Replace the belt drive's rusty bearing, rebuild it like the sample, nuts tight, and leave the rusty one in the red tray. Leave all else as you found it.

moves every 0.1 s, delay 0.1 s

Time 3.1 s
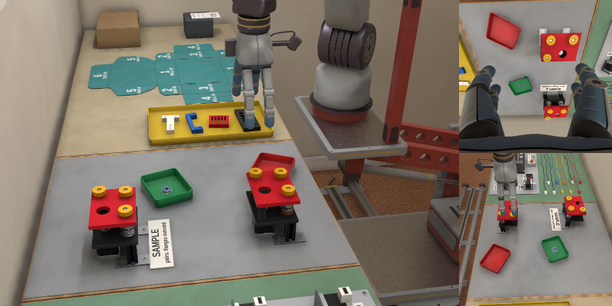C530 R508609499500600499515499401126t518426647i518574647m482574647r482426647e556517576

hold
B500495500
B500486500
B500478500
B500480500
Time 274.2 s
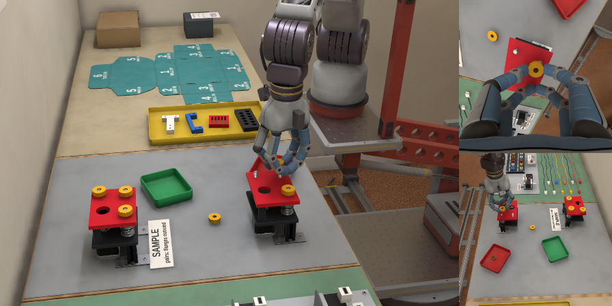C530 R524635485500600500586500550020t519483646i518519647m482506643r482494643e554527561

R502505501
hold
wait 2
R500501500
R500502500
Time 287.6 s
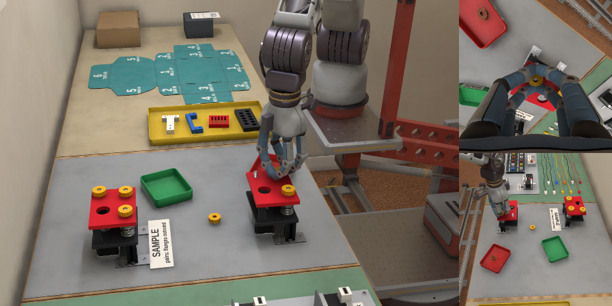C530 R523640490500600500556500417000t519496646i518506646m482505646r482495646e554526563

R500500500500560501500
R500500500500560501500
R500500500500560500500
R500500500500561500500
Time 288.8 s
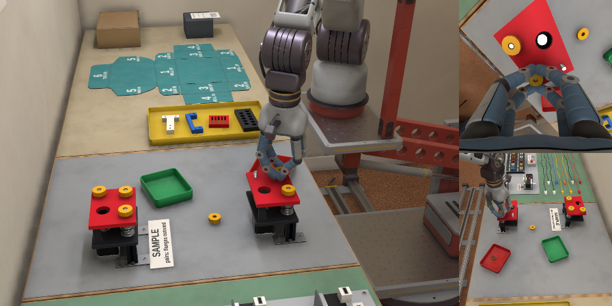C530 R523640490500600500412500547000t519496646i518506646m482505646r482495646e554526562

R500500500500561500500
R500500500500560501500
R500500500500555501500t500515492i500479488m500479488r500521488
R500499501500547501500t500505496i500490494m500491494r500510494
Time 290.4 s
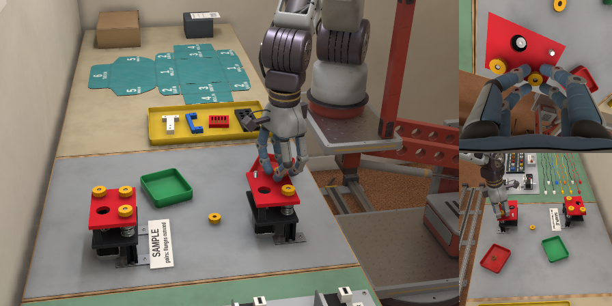C530 R523640490500600500439500579014t519485647i518515647m482514646r482485646e554526563

R500500500500439499500
R500500500500440499500
R500500500500440499500
R500500500499440499500
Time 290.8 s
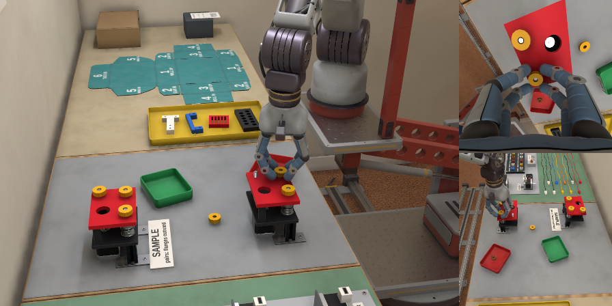C530 R523640490500600500400500503014t519485647i518515647m482514646r482485646e554526562

R500500500499440500500
R500500500500440500500
R500500500500439499500
R500500500500439499500
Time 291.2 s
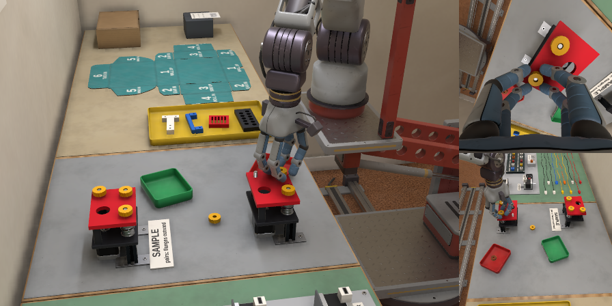C530 R523640490500600500434500425014t519485647i518515647m482514646r482485646e554526563

R500500500500440500500
R500500500500440500500
R500500500500440499500
R500500500500439499500
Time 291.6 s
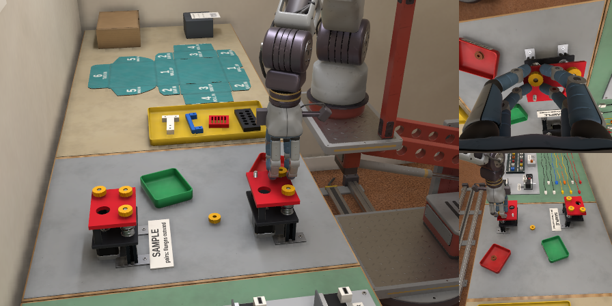C530 R523640490500600500517500401014t519485647i518515647m482514646r482485646e554526563

R500500500500439499500
R500500500500440500500
R500500500500440500500
R500500500500440499500
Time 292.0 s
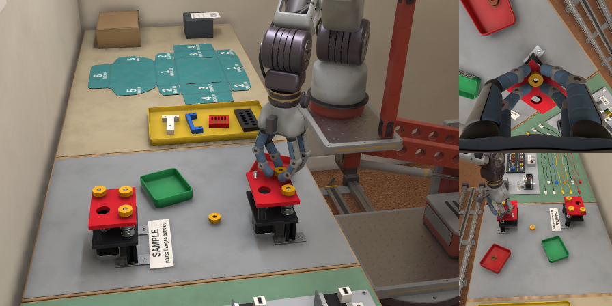C530 R523640490500600500587500450014t519485647i518515647m482514646r482485646e554526563

R500500500500440499500
R500500500500439499500
R500500500500439500500
R500500500500445500500t500503500i500497500m500497500r500503500
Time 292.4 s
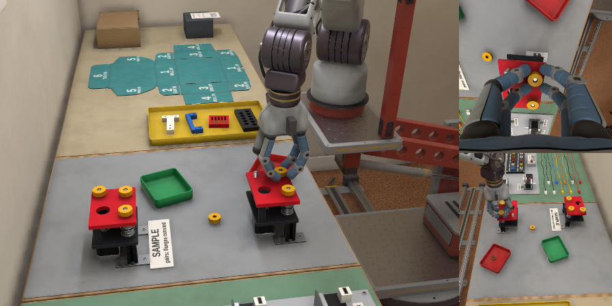C530 R523640490500600500593500536014t519485647i518515647m482514646r482485646e553526562

R500500500500454500500t500505500i500495500m500496500r500504500
R500500500500468499500i500495500m500495500r500504500
R500500500500485499500t500505500i500495500m500495500r500504500
R500500500500496500500t500505500i500495500m500495500r500505500
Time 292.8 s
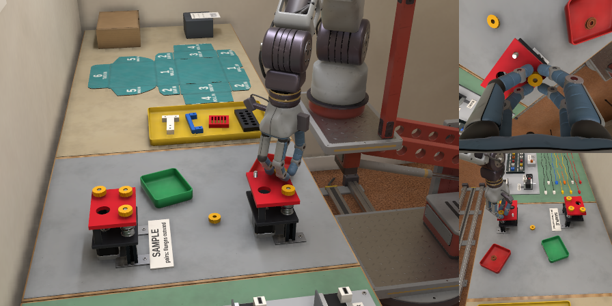C530 R523640490500600500558499582005t519490647i518511647m482510646r482489646e554526562

Rt500505500i500495500m500495500
Ri500495500r500505500
R500500500500509500500t500503499i500495498m500495498r500505498
R500500500500523500500t499510496i500486494m500487494r500513494
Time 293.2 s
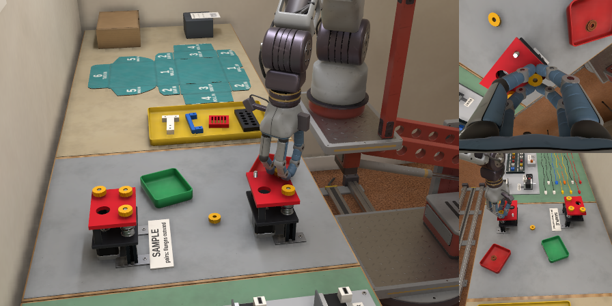C530 R523640490500600500557500582000t519494647i518508647m482507647r482492647e554526562

R499500500500538500500t499515492i500479488m500479489r500521489
R499500500500551501500t500514493i500481490m500482491r500518491
R500500500500558501500
R500500500500560501500t500514493i500480489m500480490r500519490
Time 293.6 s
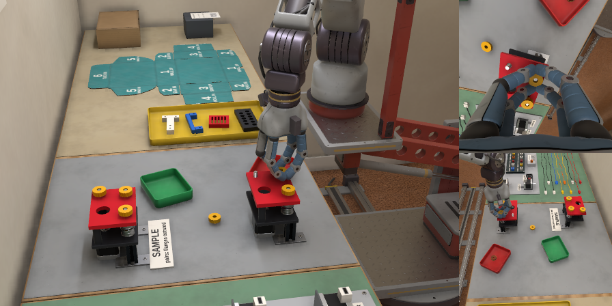C530 R523641490500600500594500534000t519495647i518506647m482505646r482494646e553526562

R500500500500561501500t500516492i500477488m500478488r500521489
R500500500500561500500t499517491i500475486m500476486r500523487
R500499500500560500500
R500500500500560500500
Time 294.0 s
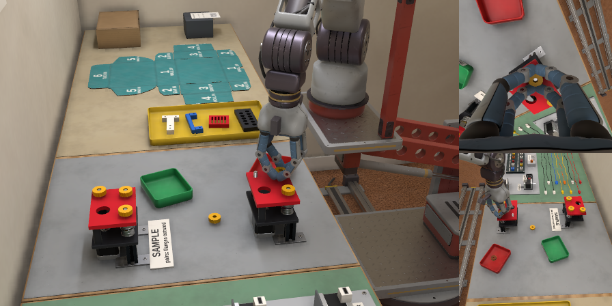C530 R523641490500600500586500448000t519495646i518506647m482505646r482495646e554526562

R500500500500561501500
R500500500500561501500
R500500500500560500500
R500500500500560500500
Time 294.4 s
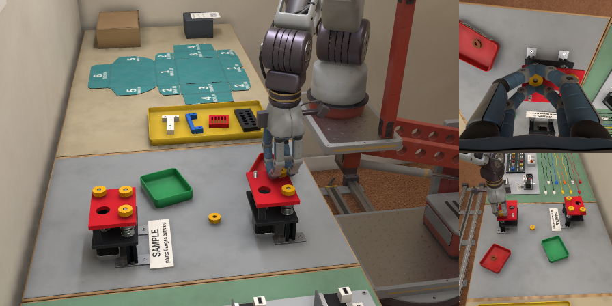C530 R523641490500600500514500401000t519495646i518506647m482505646r482495646e554526562

R500500500500561500500
R500500500501561501500
R500499501501560501500
R500500500500560501500
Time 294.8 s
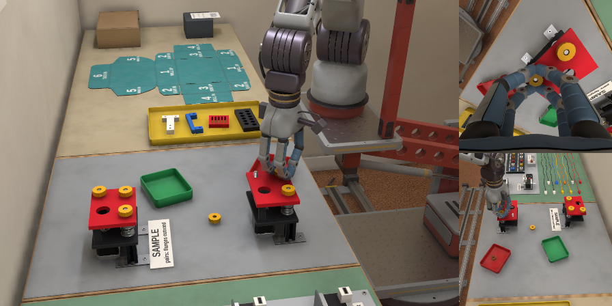C530 R523641490500600500433500426000t518495646i518506647m482505646r482495646e553526562

R500500500500561501500
R500500500500561500500
R500500500500560500500
R500500500500560501500
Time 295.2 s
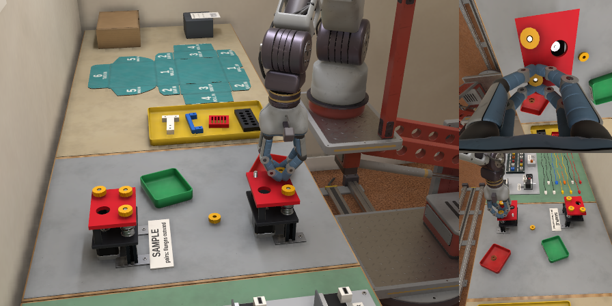C530 R523641490500600500400500505000t518495646i518506647m482505646r482495646e553526562

R500500500500560501500
R500499500500561501500
R500500500500561501500
R500500500500560500500
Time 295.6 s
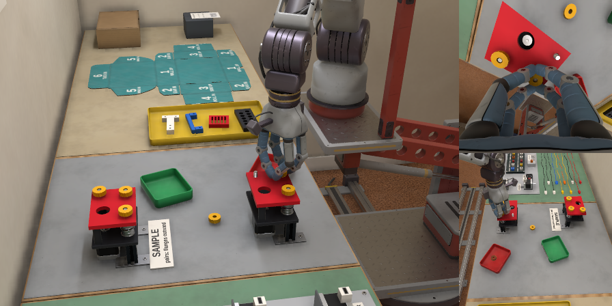C530 R523641490500600500441500581000t518495646i518506647m482505646r482495646e553526562

R500500500500555500500t500515492i500478488m500479488r500520489
R500500500500547500500t500505496i500490494m500491494r500509495
R500500500501532501500t500494499i500504499m500504499r500496499
R500499500501515500500t500490500i500509500m500509500r500491500
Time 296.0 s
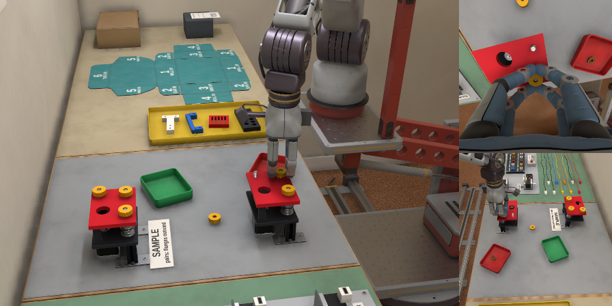C530 R523641490500600500511500599000t519494646i518506646m482506646r482494646e553526562

R500499500500504500500m500508501r500491501
Ri500508501
Ri500503501
R500500500500491500500i500501500
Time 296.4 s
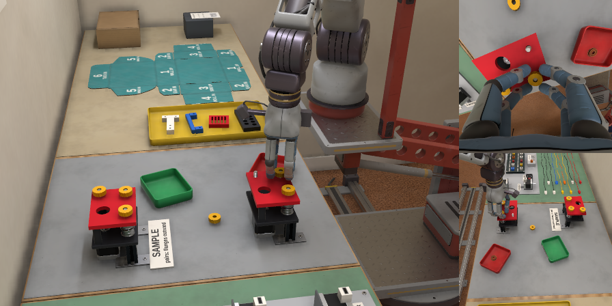C530 R523641490500600500519500598013t519485646i518515647m482514646r482486646e554526562

R500500500500477500500
R500500500500462500500
R500500500500449499500
R500500500500442499500
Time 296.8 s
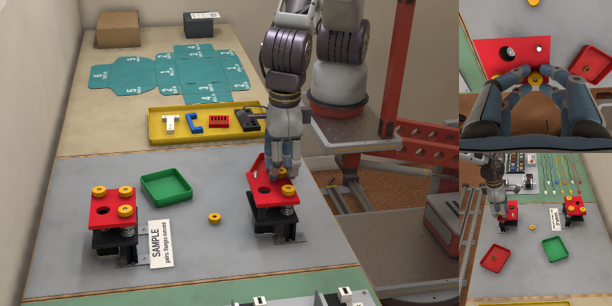C530 R523641490500600500478500598014t519485646i518515646m482514646r482485646e554526562

R500500500500440499500
R500500500500440500500
R500501500500440499500
R500500500500439499500
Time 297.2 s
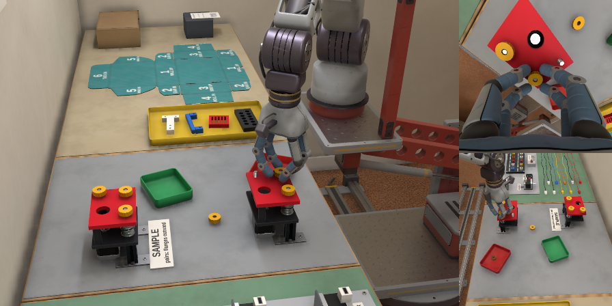C530 R523641490500600500411500546014t519485646i518515646m482514647r482485646e554526562

R499500500499439499500
R500500500499440499500
R500500500500440499500
R500500500500440500500
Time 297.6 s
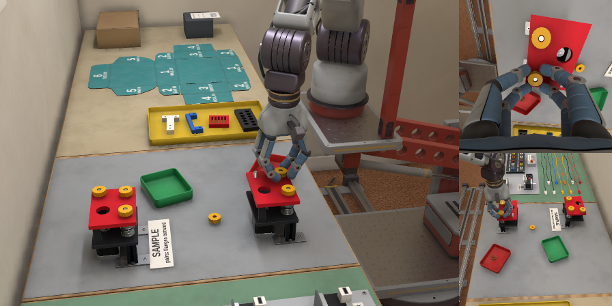C530 R523641490500600500408500460014t519485646i518515646m482514647r482485646e553526562

R500500500500440500500
R500500500500440499500
R500500500500439499500
R500500500500439499500
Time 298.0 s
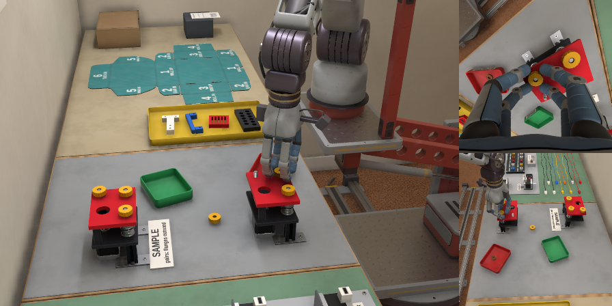C530 R523641490500600500473500404014t519485646i518515646m482514647r482485646e553526562

R500500500500440500500
R500500500500440500500
R500500500500440499500
R500500500500439499500
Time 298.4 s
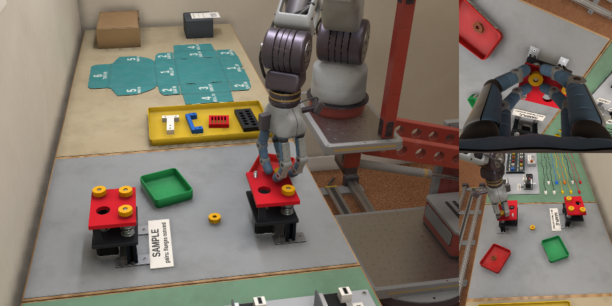C530 R523641490500600500557500418014t519485646i518515646m482514647r482485646e554526562

R500500500500439499500
R500500500500440499500
R500500500500440499500
R500500500499440500500
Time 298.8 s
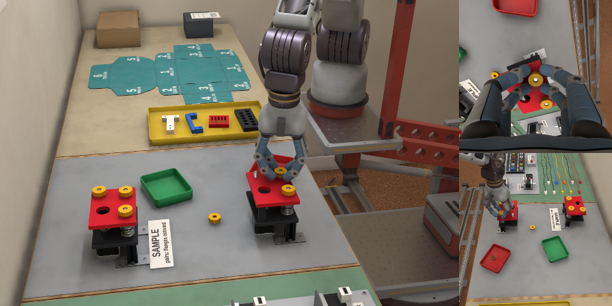C530 R523641490500600500600500492014t519485646i518515646m482514647r482485646e553526562

R500500500499440500500
R500500500500444500500t500503500i500497500m500497500r500503500
R500500500500453500500t500505500i500495500m500495500r500505500
R500500500500468499500
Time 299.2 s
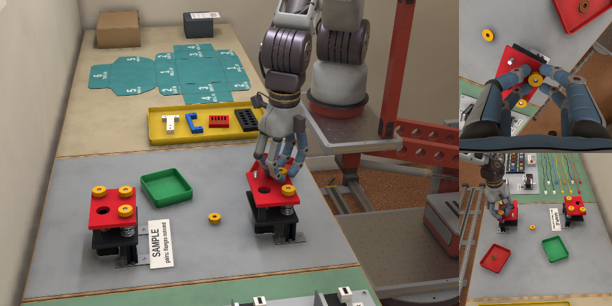C530 R523641490500600500573500569011t519486646i518514647m482513647r482486647e554526562

R500500500500485500500t500505500i500495500m500495500r500505500
Rt500505500i500495500m500495500r500505500
R500500500500500500500t500505500i500495500m500495500r500505500
Rt500501500i500499500m500499500r500501500
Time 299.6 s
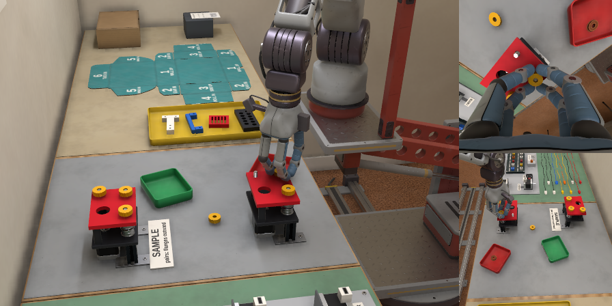C530 R523641490500600500557500582000t519493647i518508647m482508647r482492647e554526562

Rt500506498i500490496m500490496r500510496
R500500500500509500500t500512494i500482491m500482491r500518491
R500500500500523500500t500516492i500477487m500476487r500524487
R500500500500538500500i500477487
